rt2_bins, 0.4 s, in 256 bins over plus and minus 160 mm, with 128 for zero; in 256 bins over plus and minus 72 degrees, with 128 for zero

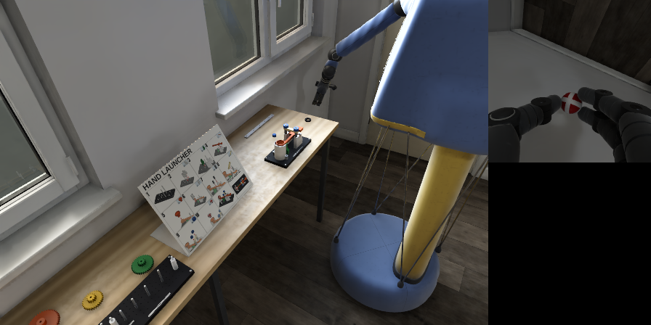R 710 -597 618, 34 -16 -93, -27 93 -25, 22, tips 0 -23 176, 15 21 178, -15 23 178. Base. Camera -112 1274 1701, 49 -61 -62, -81 -58 -8

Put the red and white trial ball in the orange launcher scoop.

0 119 181 200 123 130 145 243 128 128 128 128 128 128 128 128 128 128 128 128
